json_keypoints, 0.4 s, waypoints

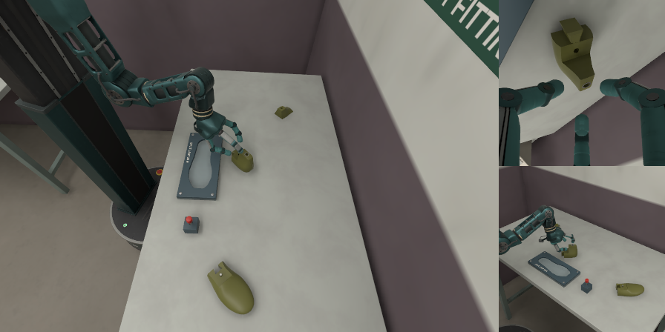R 520 17 108, 66 7 -74, 66 42 63, 49, tips 0 -33 152, 29 17 152, -28 16 152. Base. Camera 692 -454 724, -14 55 -82, 95 31 4
{"arm": {"points": [440.2, 8.2, 197.5, 497.1, 2.3, 86.5, 542.8, 31.2, 130.0], "thumb": [0.0, -32.8, 152.0], "index": [28.8, 16.6, 152.3], "middle": [-28.5, 16.4, 152.0]}, "base": [0.0, 0.0, 0.000]}

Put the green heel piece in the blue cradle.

{"arm": {"points": [466.6, 28.0, 212.0, 519.5, -5.7, 103.9, 548.1, 55.2, 121.3], "thumb": [0.0, -32.2, 151.9], "index": [29.1, 16.6, 152.5], "middle": [-29.0, 16.5, 152.6]}}
